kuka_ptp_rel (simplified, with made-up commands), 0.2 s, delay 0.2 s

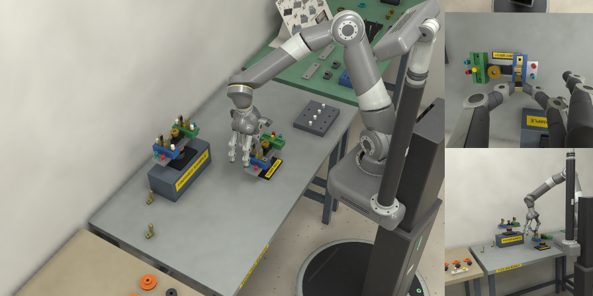R joints 19 28 56 111 -51 74 -70, 478 189 182, -6 -11 -99, -19 98 -10, 10, tips 0 -18 175, 30 95 176, 0 15 178, -30 95 176. Torso joints 784. Base. Camera -455 1213 1494, 53 -49 -69, -72 -69 -6

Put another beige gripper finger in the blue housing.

PTP_REL {A1 -0.10, A2 -0.10, A3 -0.04, A4 0.06, A5 -0.14, A6 -0.17, A7 0.18}
GRIP(0.0)
